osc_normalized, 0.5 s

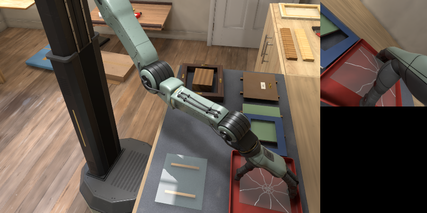R 781 -290 33, 3 -12 -99, 99 16 1, 115, tips 20 -26 140, 28 137 143, 6 134 145, -16 135 141. Base. Camera 691 -870 831, -31 68 -67, 92 38 -4

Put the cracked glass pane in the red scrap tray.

[-0.002, 0.000, -0.048, 0.000, 0.000, 0.000, -1.00, -0.002, -0.005, 0.004, 0.001, 0.010, -0.004, 0.001, 0.009, -0.002, -0.001, -0.007, 0.004, 0.000, 0.000, 0.000]
